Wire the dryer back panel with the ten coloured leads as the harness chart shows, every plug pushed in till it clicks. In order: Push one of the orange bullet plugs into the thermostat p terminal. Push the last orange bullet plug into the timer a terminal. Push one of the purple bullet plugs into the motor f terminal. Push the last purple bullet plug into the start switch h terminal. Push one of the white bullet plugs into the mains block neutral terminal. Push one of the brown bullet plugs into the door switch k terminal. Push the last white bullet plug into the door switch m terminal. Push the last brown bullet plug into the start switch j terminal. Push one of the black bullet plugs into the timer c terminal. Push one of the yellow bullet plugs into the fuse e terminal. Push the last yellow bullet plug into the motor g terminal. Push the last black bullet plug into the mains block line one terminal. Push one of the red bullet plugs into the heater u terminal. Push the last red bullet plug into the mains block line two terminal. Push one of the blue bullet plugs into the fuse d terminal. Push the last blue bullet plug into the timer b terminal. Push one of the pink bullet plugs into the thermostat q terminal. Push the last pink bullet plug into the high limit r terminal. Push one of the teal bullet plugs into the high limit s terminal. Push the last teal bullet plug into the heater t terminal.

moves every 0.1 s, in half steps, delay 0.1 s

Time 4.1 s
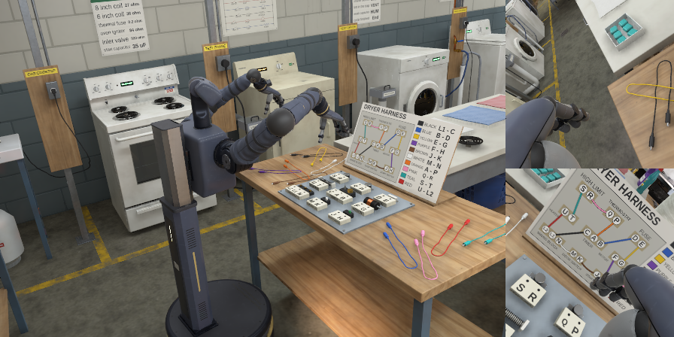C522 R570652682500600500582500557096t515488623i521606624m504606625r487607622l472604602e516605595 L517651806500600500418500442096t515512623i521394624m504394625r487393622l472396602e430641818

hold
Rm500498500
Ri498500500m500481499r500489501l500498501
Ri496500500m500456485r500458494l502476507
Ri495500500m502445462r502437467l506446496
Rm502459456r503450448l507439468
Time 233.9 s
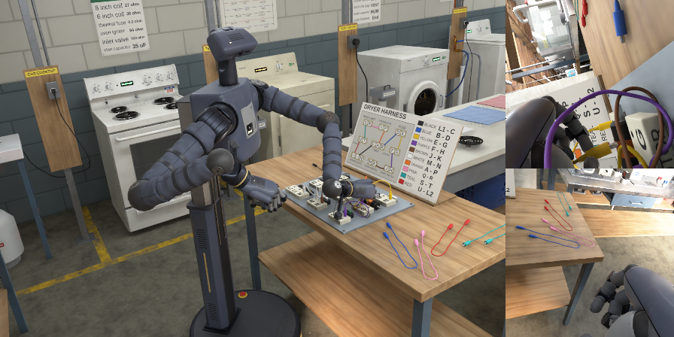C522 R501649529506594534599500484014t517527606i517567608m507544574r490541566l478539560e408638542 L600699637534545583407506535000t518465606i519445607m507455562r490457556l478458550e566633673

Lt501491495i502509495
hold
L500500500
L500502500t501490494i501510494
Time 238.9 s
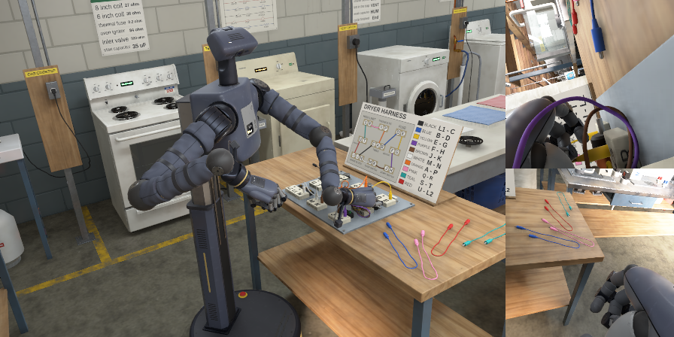C522 R501649529506594534599500484014t517527606i517567608m507544574r490541566l478539560e408637542 L600706635534546582407506536015t517474607i517432608m507457573r490459564l479461559e559648676

hold
L502500499
hold
L499496498
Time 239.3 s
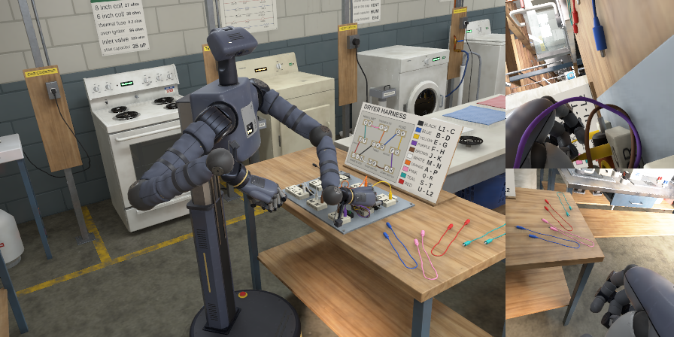C522 R501649529506594534599500484014t517527606i517567608m507544574r490541566l478539560e408637542 L600706635534546582407506536014t517473606i517433608m507457574r490459565l479461559e559648676

L495482494
L494464485
L491440477
L488422474e521458485
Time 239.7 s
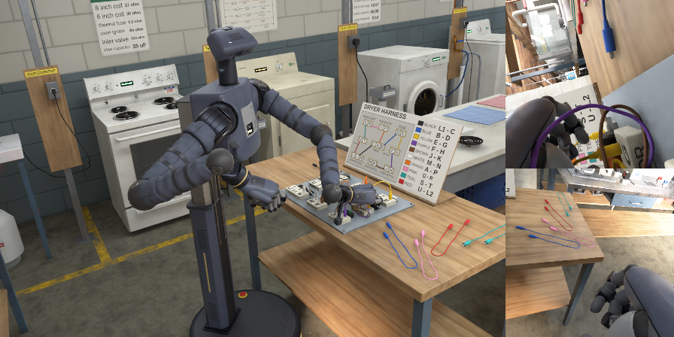C522 R501649529506594534599500484014t517527606i517567608m507544574r490541566l478539560e408637542 L599700633535546582407506536014t517473606i517433608m507457574r490459565l479461559e560645675

L492414479e536410474
L496414488e538378468
L499428498e526396478
L500452503501498502500e513434488
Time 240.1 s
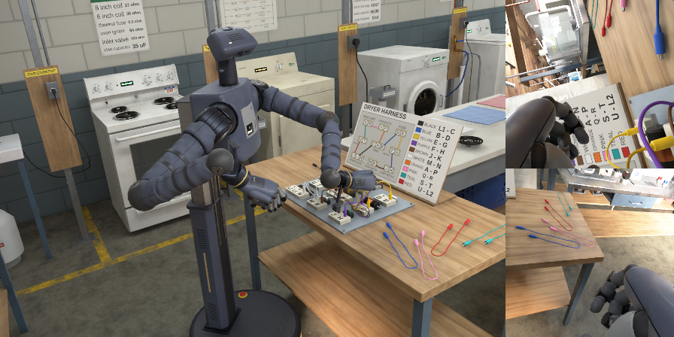C522 R501649529506594534599500484014t517527606i517567608m507544574r490541566l478539560e408638542 L598684629535546582407507536014t517473606i517433608m507457574r490459565l479461559e566629671

L500476503e505468494
hold
hold
hold
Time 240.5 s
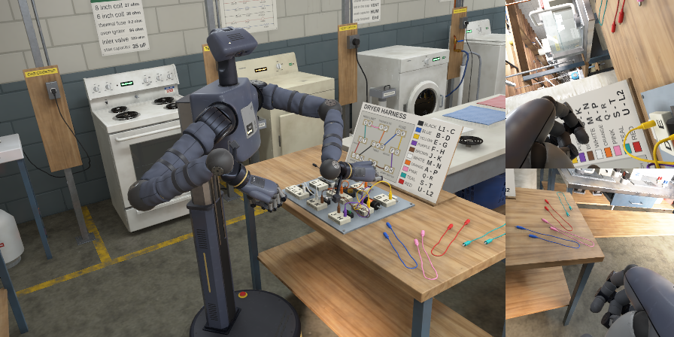C522 R501649529506594534599500484014t517527606i517567608m507544574r490541566l478539560e408638542 L597677629534546582407506536014t517473606i517433608m507457574r490459565l479461559e568620670

B500500504
B500500515
B500500531
R504500502 L502500503 B500500546
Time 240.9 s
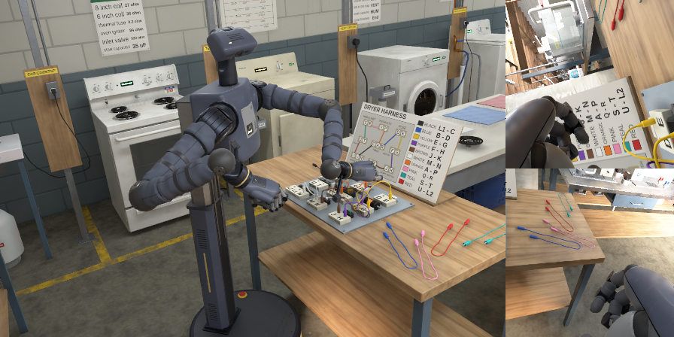C522 R504649530505594534599499487014t517527606i517567608m507544574r490541566l478539560e413638540 L598677633532546583406506533014t517473606i517433608m507457574r490459565l479461559e567620674

L504500505 B500500557
R505498504 L504500505 B500500565
L501500504 B500500569
B500500568
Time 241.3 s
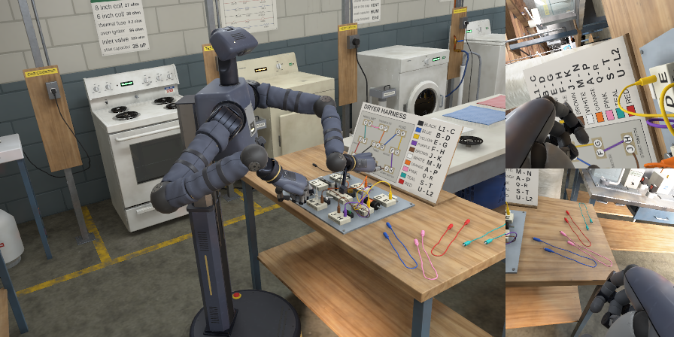C522 R527649540499594534600500505014t517527606i517567608m507544574r490541566l478539560e436638532 L600677659516546587401506515014t517473606i517433608m507457574r490459565l479461559e562620695

R498500501 B500500563
B500500555
B500500543
R497500500 L499500498 B500500528
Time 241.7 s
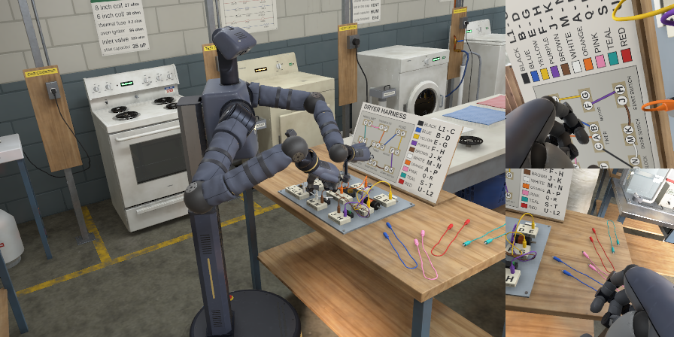C522 R547649554492594533597500524014t517527606i517567608m507544574r490541566l478539560e458638530 L598677685500546589400506497014t517473606i517433608m507457574r490459565l479461559e554620712

R496500498 L499498496 B500500512
R496500495 L498498494
hold
R499500498
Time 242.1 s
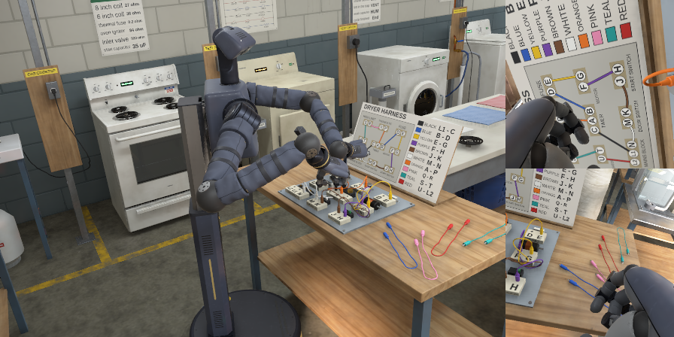C522 R550649557491594533596500527014t517527606i517567608m507544574r490541566l478539560e460638530 L596677689497546589400506494014t517473606i517433608m507457574r490459565l479461559e553620713

hold
hold
L507494513493508500500
L514488522484516499500
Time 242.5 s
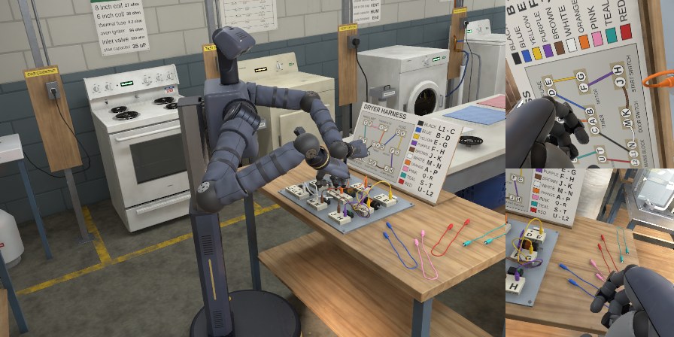C522 R550649557491594533596500527014t517527606i517567608m507544574r490541566l478539560e460638530 L597677689498546589400506495014t517473606i517433608m507457574r490459565l479461559e553619716

L521480539476526500500
L526478550468534503500
L530474555465536506500
L531474554466536507500
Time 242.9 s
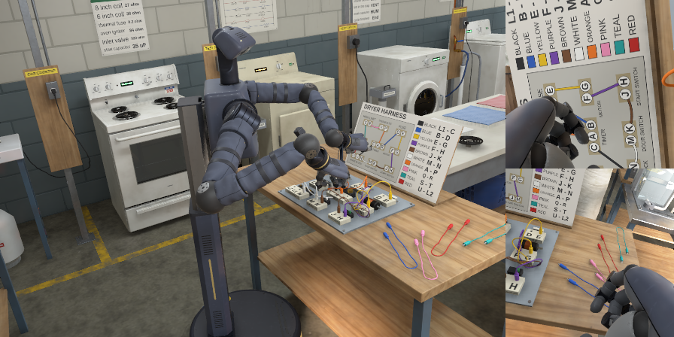C522 R550649557491594533596500527014t517527606i517567608m507544574r490541566l478539560e460638530 L602674697515563576401505515014t517473606i517433608m507457574r490459565l479461559e551611739

L533474553467536512500
L532476551467536512500e443466613
L533476553466536515500
L533476555468536518500
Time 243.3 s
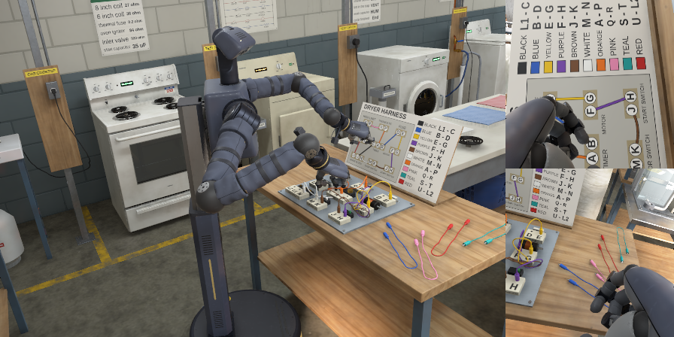C522 R550649557491594533596499527014t517527606i517567608m507544574r490541566l478539560e460638530 L610669707527581552408504540014t517473606i517433608m507457574r490459565l479461559e539604763

L531478557471538518500
L526482553471538518500
L513488545476538518500
L499496540482538516500
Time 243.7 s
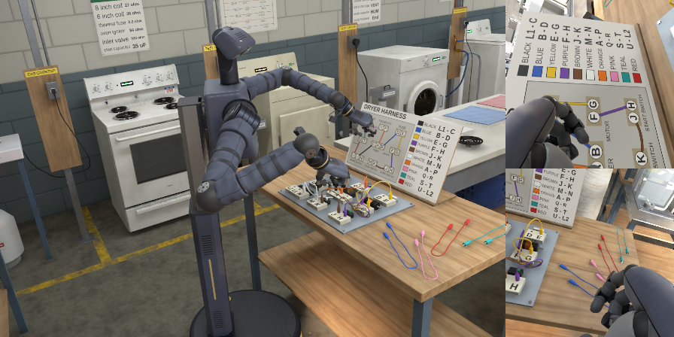C522 R550649557491594533596499527014t517527606i517567608m507544574r490541566l478539560e460638530 L615665718525593526422503563014t517473606i517433608m507457574r490459565l479461559e528600775

L482504537486540515500
L466512535489544513500
L448522530493548510500
L434528525494550509500
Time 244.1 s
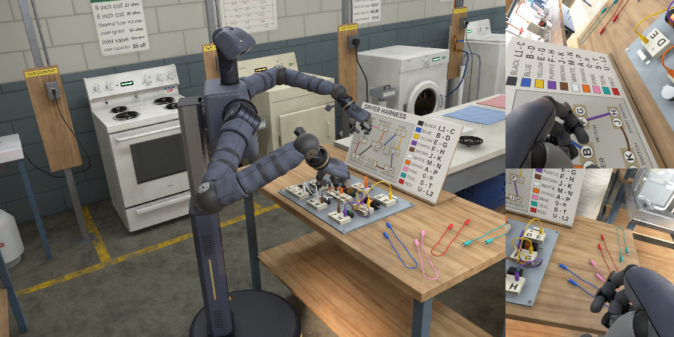C522 R550649557491594533596500527014t517527606i517567608m507544574r490541566l478539560e460638530 L610667724521597510446503584014t517473606i517433608m507457574r490459565l479461559e521604781

L430530523497550510500e466530522
L429530521499552508500e474520516
L428530520500552510500
L428530520500552510500
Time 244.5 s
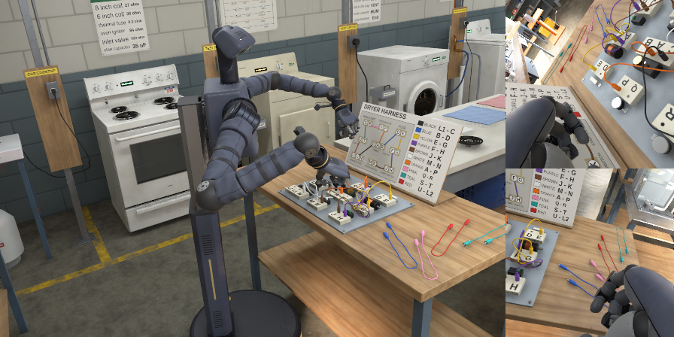C522 R550649557491594533596500527014t517527606i517567608m507544574r490541566l478539560e460638530 L595673729518598500481503598014t517473606i517433608m507457574r490459565l479461559e514609785

L433528524501550512500
L437530526502550513500
L447526526503550515500
L454522526507550517500
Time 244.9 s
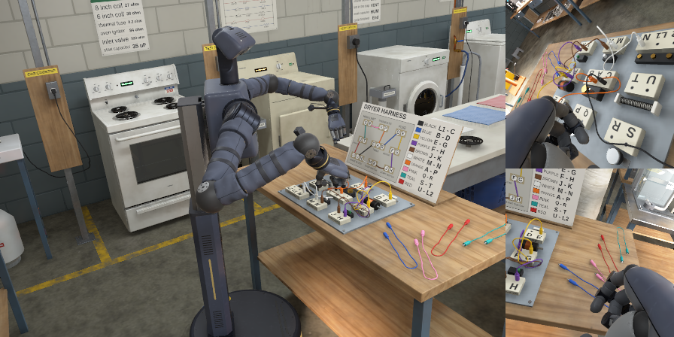C522 R550649557491594533596500527014t517527606i517567608m507544574r490541566l478539560e460638530 L580679734510599495518503598014t517473606i517433608m507457574r490459565l479461559e513613786

L465518527510548520500e534500478
L473516532512546521500e546496472
L480514534514546519500
L483514534515546521500
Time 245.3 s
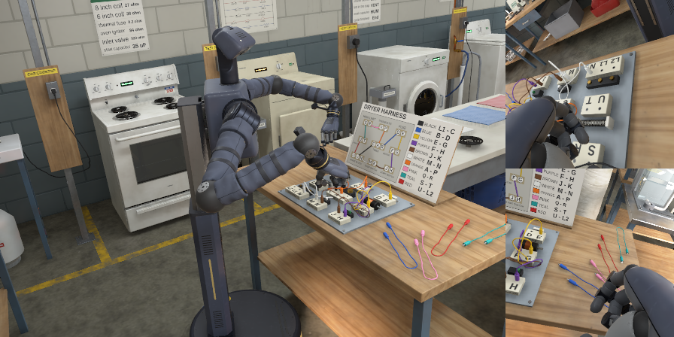C522 R550649557491594533596500527014t517527606i517567608m507544574r490541566l478539560e460638530 L573682741496600501551502586014t517473606i517433608m507457574r490459565l479461559e520613781

L486514535518546519500
L485518533520546518500
L486532532522546516500
L485550531523546515500e536514461
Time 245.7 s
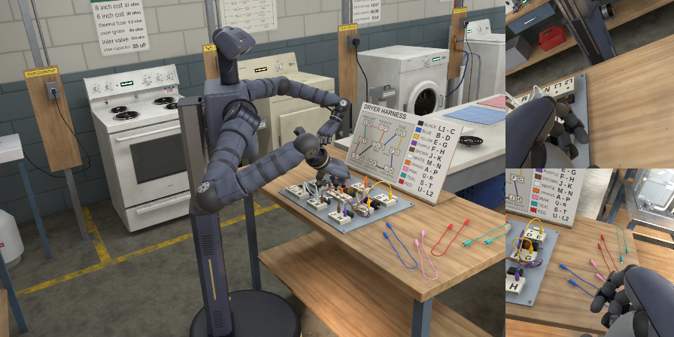C522 R550649557491594533596500527014t517527606i517567608m507544574r490541566l478539560e460638530 L569686749485598516577501564014t517473606i517433608m507457574r490459565l479461559e529615774

L488570524521540512500e531524461
L491586519517532507500e528538460
L493582515514524505500e520540463
L495562511510518503500e518532470
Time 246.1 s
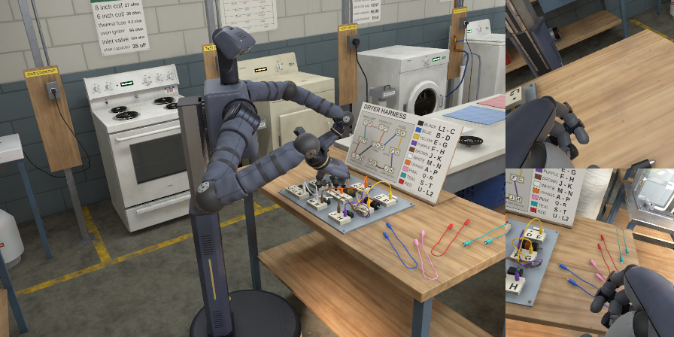C522 R550649557491594533596500527014t517527606i517567608m507544574r490541566l478539560e460638530 L566702754485593533591501541014t517473606i517433608m507457574r490459566l479461559e535622765

L498536504506510501500
L498514501
hold
hold
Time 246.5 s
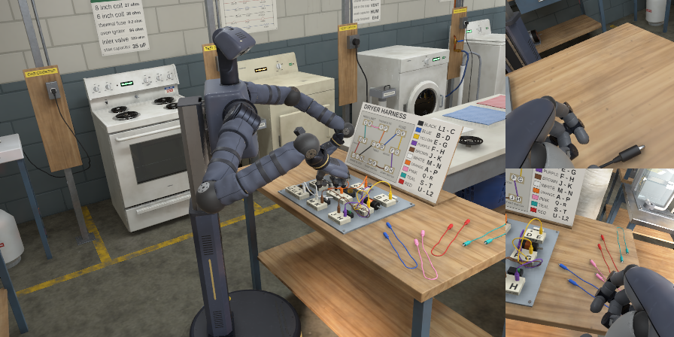C522 R550649557491594533596500527014t517527606i517567608m507544574r490541566l478539560e460638530 L566709755486592537594500535014t517473606i517433608m507457574r490459566l479461559e536624763

L492516523510498503500
L484536543519494506500
L484550543519494506500
L487550534512496503500
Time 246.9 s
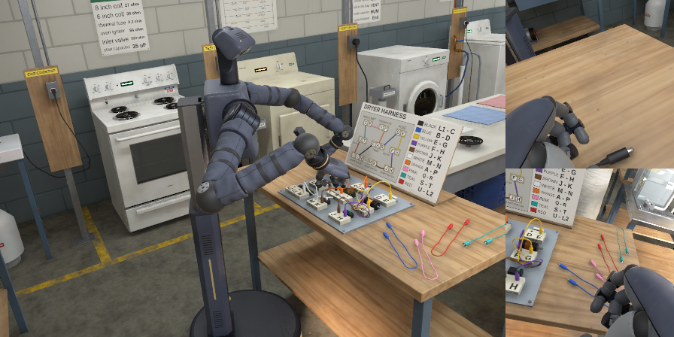C522 R550649557491594533596500527014t517527606i517567608m507544574r490541566l478539560e460638530 L564714762482588545592500538014t517473606i517433608m507457574r490459566l479461559e536629760

L493532517507498503500
hold
L500502500
Lt499497500i500504500
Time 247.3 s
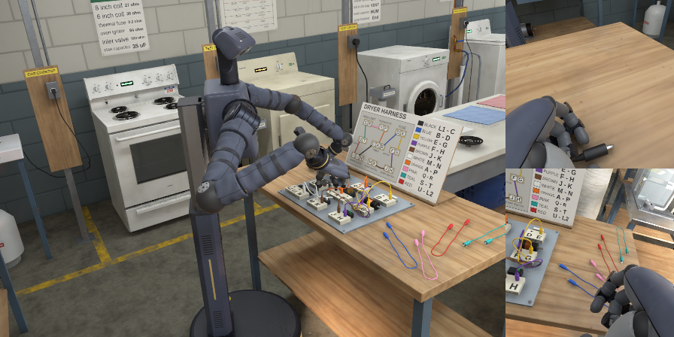C522 R550649557491594533596499527014t517527606i517567608m507544574r490541566l478539560e460638530 L562719765480585548592500539013t518473606i517433607m507457574r490459566l479461559e536633758

Lt499496500
Lt500496500i501504500
Lt500497500i501504500
Li500504500
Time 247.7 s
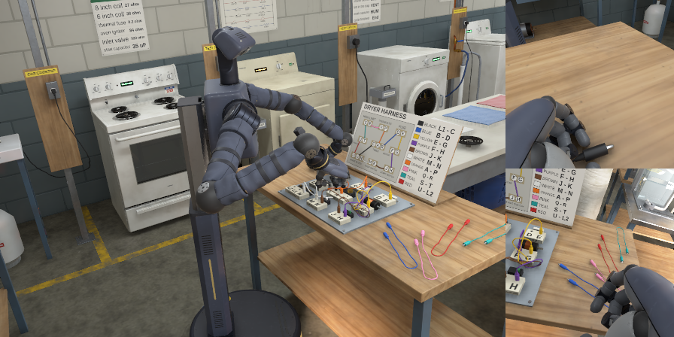C522 R550649557491594533596500527014t517527606i517567608m507544574r490541566l478539560e460638530 L563719765480585548592500539008t518470606i518437607m507457574r490459566l479461559e536633758

Lt499498500i500504500
Lt499497501i500504501
Lt499497500i500504501
Lt499497500i500504500
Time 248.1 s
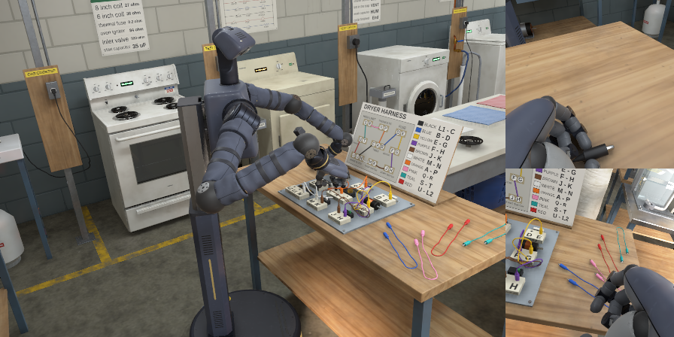C522 R550649557491594533596499527014t517527606i517567608m507544574r490541566l478539560e460638530 L562719765480585548592499539003t518467607i518442608m507457574r490459566l479461559e536633758

Lt499499499i500502499
Lt500495498i501505498m500500498r500500499l500500499
Lt501492496i502508496m500500497r500500497l501500497
Lt501491496m500500497
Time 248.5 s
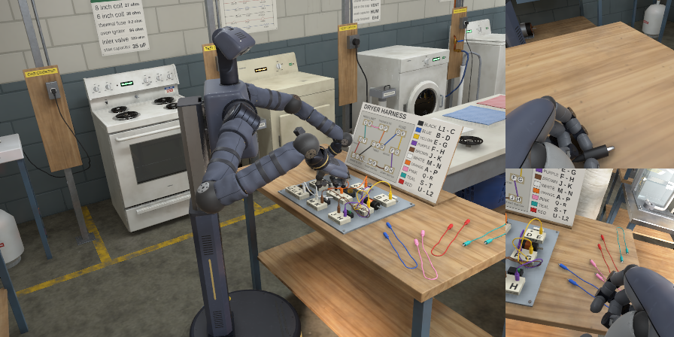C522 R550649557491594533596499527014t517527606i517567608m507544574r490541566l478539560e460638530 L562719765480585548592500539001t518466606i519443607m507457573r490459565l479461559e536633758

Li501508496m500500497r500500497
Lm500500497r500500497l500500498
Lm500500497l500500498
Lm500500497r500500497l500500498
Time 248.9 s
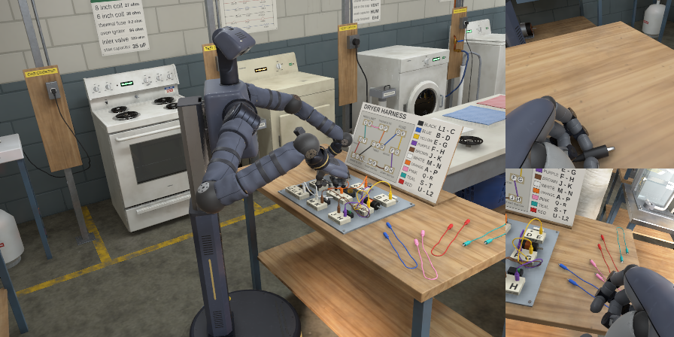C522 R550649557491594533596499527014t517527606i517567608m507544574r490541566l478539560e460638530 L562719765480585548592500539000t518466606i519444607m507457569r490460561l479461556e536633758

L498498501t501489495i502510495m500500497r500499497l501499498
L498476501496498498500t502482490i504516490m500500497
L498450497490496497500t502480488i504518488m500500497r500499498l500499498
L490426473479494491500t502483490i504516489m500499498r500499498e473438561
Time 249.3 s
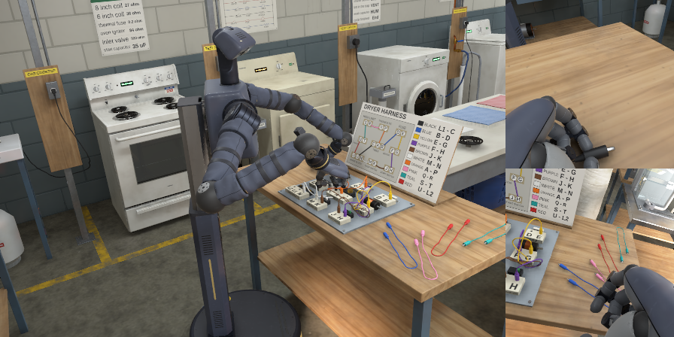C522 R550649557491594533596500527014t517527606i517567608m507544574r490541566l478539560e460638530 L562716765480586546592499540000t518465606i519444608m507456565r490459558l479460553e535629763

L480414448467490485500t501485492i503514491m500499498l500499498e456432576
L473414428460488482500t502483490i504516489l500499499e443442575
L469422419456486480500t502481488i504518487m500499499r499499499
L468426415455486478500t503479487i505519486
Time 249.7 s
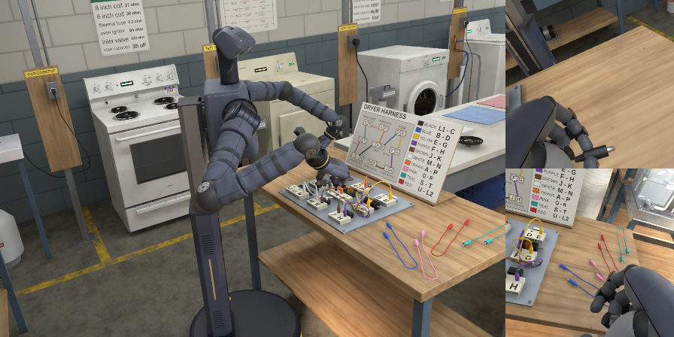C522 R550649557491594533596500527014t517527606i517567608m507544574r490541566l478539560e460638530 L558699752489597522589499546000t518465606i519444608m507455563r490458556l478458551e523616779

L469430416455486478500t503478486i505520485
L466438416455486478500
L465448414456486477500
L467464413457484474500e438496530
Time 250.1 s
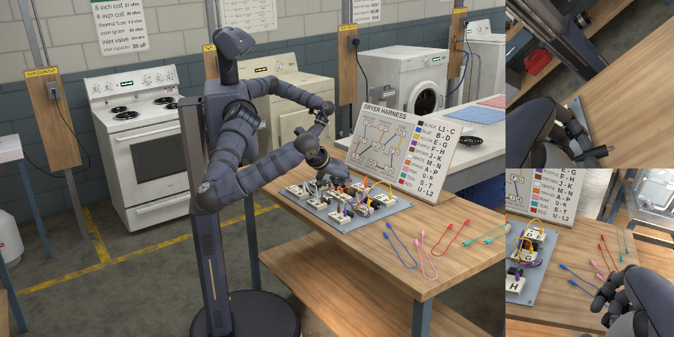C522 R550649557491594533596500527014t517527606i517567608m507544574r490541566l478539560e460638530 L552684732506599490584501555000t518465606i519444608m507455563r489457556l478458551e508613788

L468476415457484474500e440498526
L467488413457486472500e445506520
L467496413459486470500
L465504414461486469500
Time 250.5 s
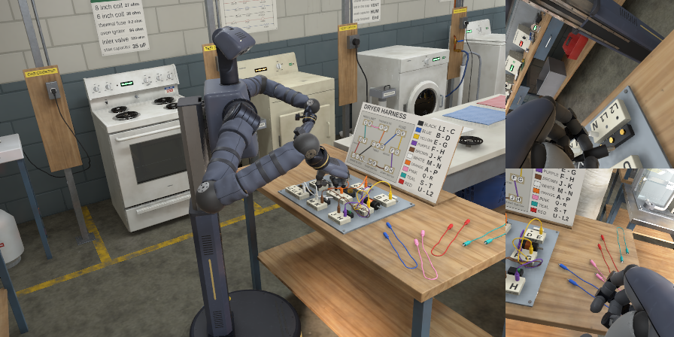C522 R550649557491594533596500527014t517527606i517567608m507544574r490541566l478539560e460638530 L546679712528588463577502563000t518465606i519444608m507455563r489457556l478458551e496614793

L467514413459484468500
L467528413461484466500
L469540416464486467500
L475558434469488471500
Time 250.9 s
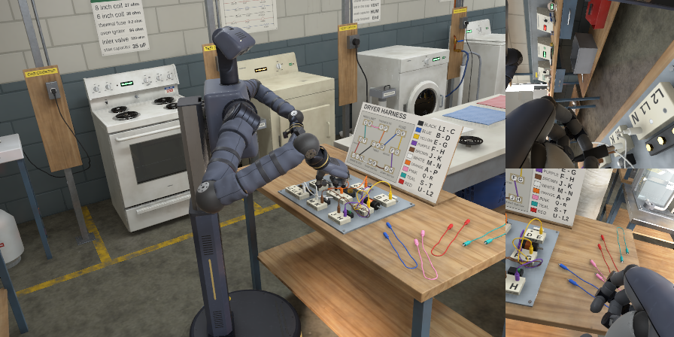C522 R550649557491594533596500527014t517527606i517567608m507544574r490541566l478539560e460638530 L539683692552565445570503571000t518465606i519444608m507455563r489457556l478458551e491622793

L481572457475490476500
L490570475483492483500e468580479
L495558489490496490500e452578478
L497540500495498494500t502480487i504519486e453558482
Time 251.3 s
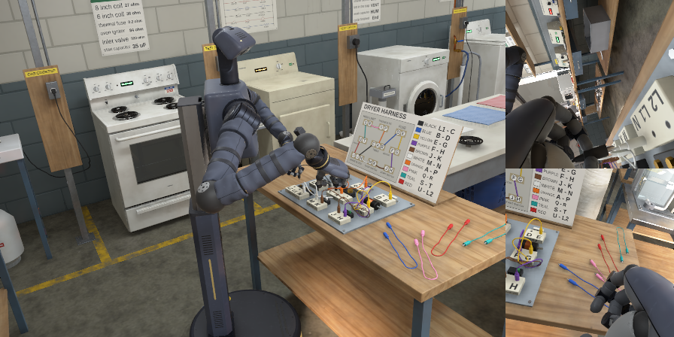C522 R550649557491594533596500527014t517527606i517567608m507544574r490541566l478539560e460638530 L537696684565547440566504575000t518465606i519444608m507455563r489457556l478458551e484639789

L497520502t502484491i504516490m500500499r500499499l500499499e474526492
Lt501489494i502512493r500499498e493506497
Lt501490495i502510494r500499499
hold
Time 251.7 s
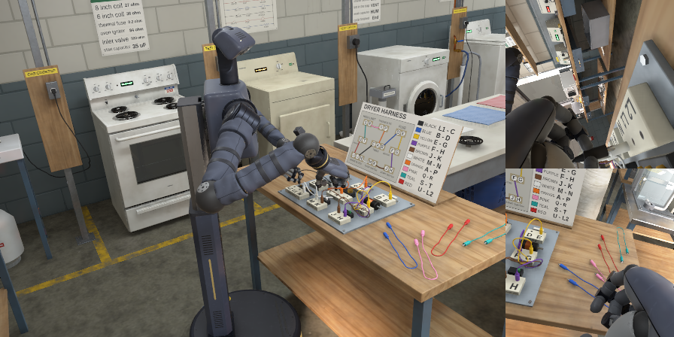C522 R550649557491594533596500527014t517527606i517567608m507544574r490541566l478539560e460638530 L537699684566545440566504575001t518465607i521444608m507455562r490457555l478457550e480642788

Ll500501500
hold
hold
L501508502500500503500
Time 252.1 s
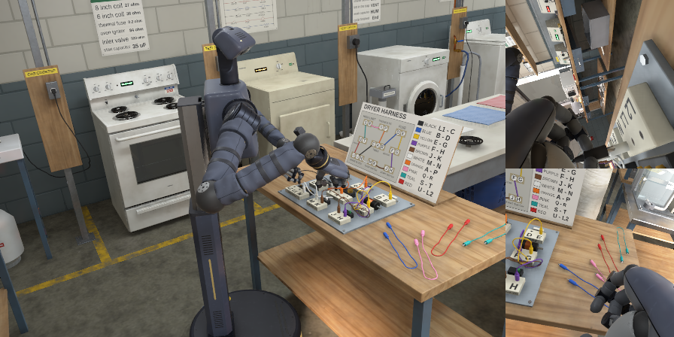C522 R550649557491594533596500527014t517527606i517567608m507544574r490541566l478539560e460638530 L537699684566545440566504575001t517465606i519444608m507455562r490457555l477458550e480642788

L501516502501500504500
L500518500501500504500t502489494i502511493m500500501r500500501e495514494
L500516500e493514493
L498510501501500502500e494508495
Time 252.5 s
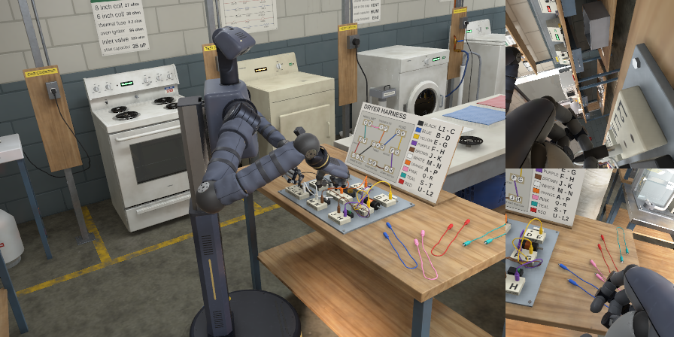C522 R550649557491594533596500527014t517527606i517567608m507544574r490541566l478539560e460638530 L537702684565547440565506575001t518465607i521444608m507455562r490457555l477458550e480645786

Le497502500
hold
hold
L500498497
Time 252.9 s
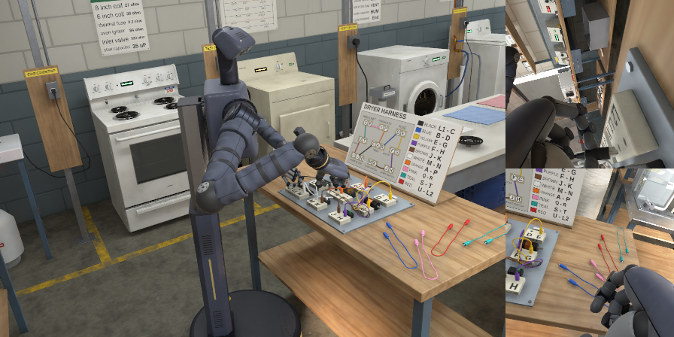C522 R550649557491594533596500527014t517527606i517567608m507544574r490541566l478539560e460638530 L537703684565547440565505575001t517466607i524444608m507455563r490457556l477458550e479645786

L499498496499500498500t503488493i497511493
L500498493e488512494
L498500494497498500500
L498500494497498500500
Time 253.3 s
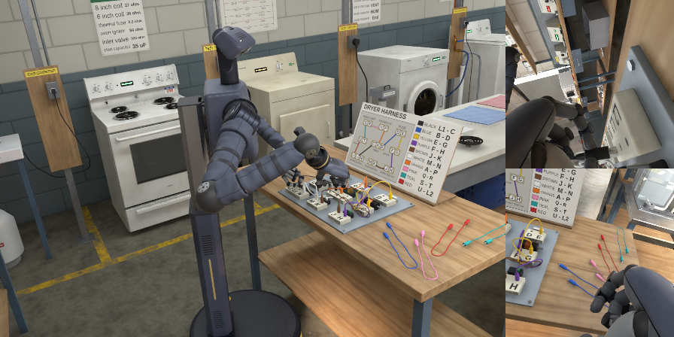C522 R550649557491594533596500527014t517527606i517567608m507544574r490541566l478539560e460638530 L537703683565546440565506575001t517465607i522444608m507455563r490457556l477458550e478647785

L499500496499500498500
L500502497e491512494
L500504500e487514492
L499506498t504488493e490512493
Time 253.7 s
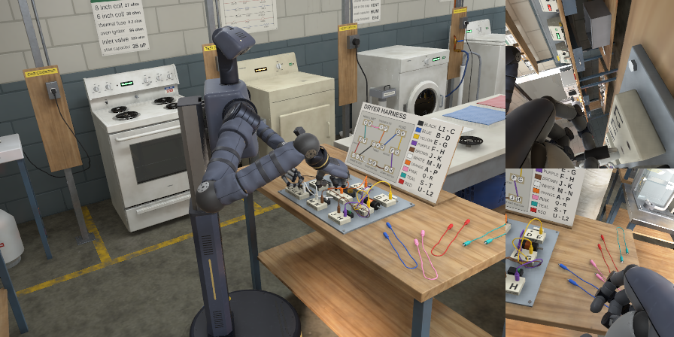C522 R550649557491594533596500527014t517527606i517567608m507544574r490541566l478539560e460638530 L537703682566546440565506576001t517465607i522444608m507455563r490457556l477458550e476649784

L500506500e493510493
L500508500e491510494
L500508500e492508496
L498508501500500500500t504485492i500514491l501500501
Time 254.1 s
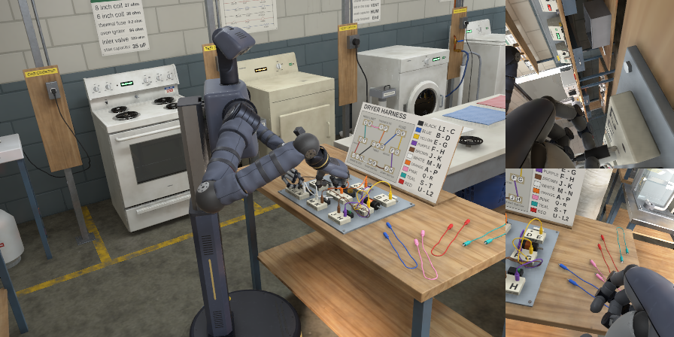C522 R550649557491594533596499527014t517527606i517567608m507544574r490541566l478539560e460638530 L537704682566545440565506576001t518465606i522444608m507455563r490457556l477458550e474651783

L500506503t504483490i500516489
Lt505481488i502517488
Lt505479486i504518488
Lt505476484i505520485
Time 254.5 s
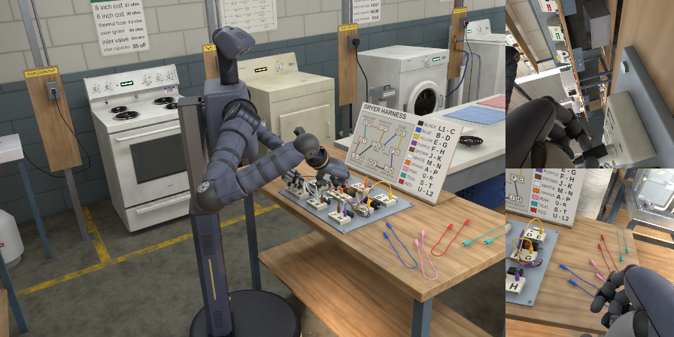C522 R550649557491594533596500527014t517527606i517567608m507544574r490541566l478539560e460638530 L537705682566545440565506576000t518465606i519445607m507455563r490457556l478458551e474651783

L499498498
L500494500e493502500
L502492503500500497500t503478486i505519486e490502500
L505492506502500496500t502483490i504516490m500500499r500500499l500499499e493500500
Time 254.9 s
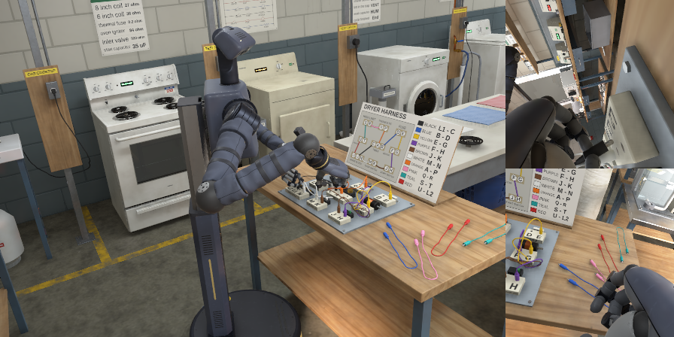C522 R550649557491594533596500527014t517527606i517567608m507544574r490541566l478539560e460638530 L537704682566545440565506576000t521464606i519444608m507455563r490457556l478458551e474651783

L505496506503500498500t501487493i503512493m500499498r500499498
L504500505503500498500t500490495i502510494m500500499
L504502502
L501506502m500501501r500501500
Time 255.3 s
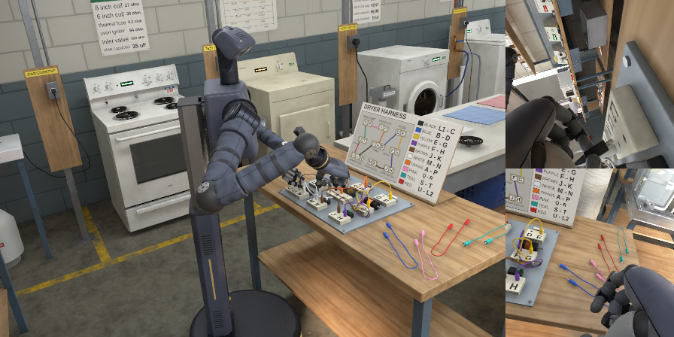C522 R550649557491594533596500527014t517527606i517567608m507544574r490541566l478539560e460638530 L538703683567545441565503576000t521464606i519444608m507454561r490456555l478457550e473651783

L500508500
L500508500
L500506500
L500508500t501488494i503512493r500500501l501501501
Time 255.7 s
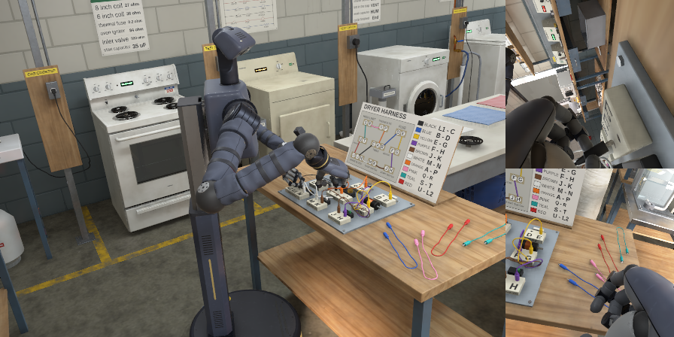C522 R550649557491594533596499527014t517527606i517567608m507544574r490541566l478539560e460638530 L538705683567545441565503576000t520465606i519444608m507455562r490457555l478457550e473652782

Lt501486492i503514491
Lt502483490i504516489
Lt502481489i504518487
Lt503479487i505520485
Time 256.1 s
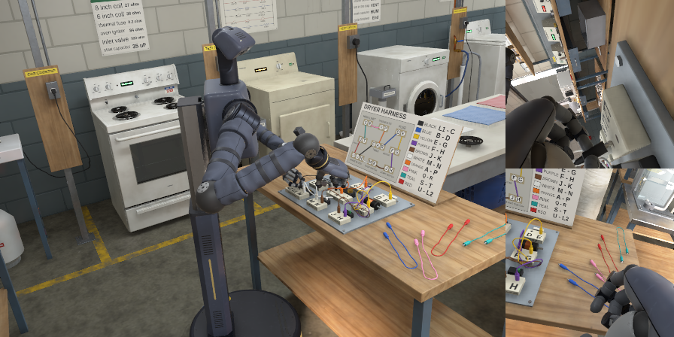C522 R550649557491594533596499527014t517527606i517567608m507544574r490541566l478539560e460638530 L538705683567545441565503576000t519464606i519444608m507455562r490457556l478458551e473652782

Lt503477485i506522483
L498500501
L498496501
L501492502505500496500i505522483
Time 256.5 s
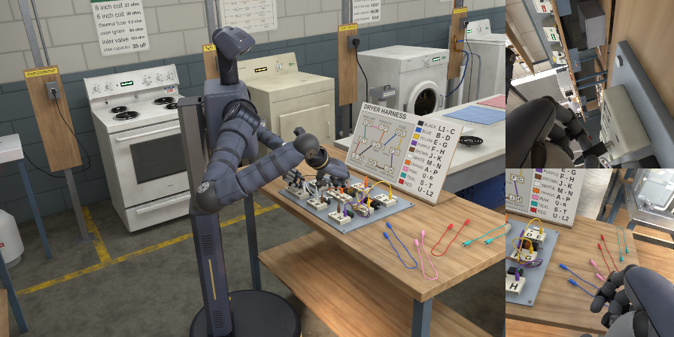C522 R550649557491594533596500527014t517527606i517567608m507544574r490541566l478539560e460638530 L538705683567545441565503576000t520464606i519444608m507455562r490457556l478458551e473651783

L503490500509500491500t501481488i504519486r500500499
L502494499509500491500t501485492i504515490m500499499r500499498l500499499
L502498499506500495500t500490495i502511493
L501502502503500498500r500500499
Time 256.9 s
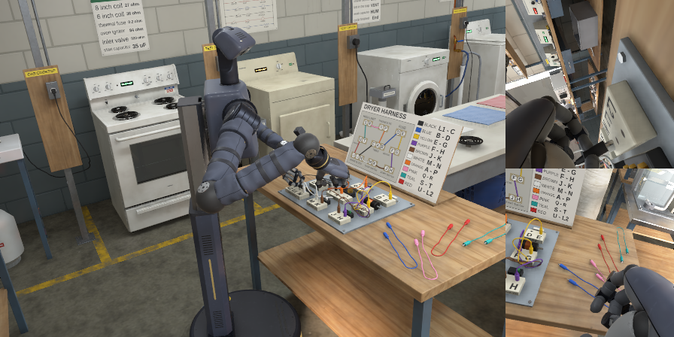C522 R550649557491594533596500527014t517527606i517567608m507544574r490541566l478539560e460638530 L538703683569545443565495576000t520464606i519444608m507455562r490456555l478458550e474650784

L500506500m500500501
L500508500
L499508498
L500508500
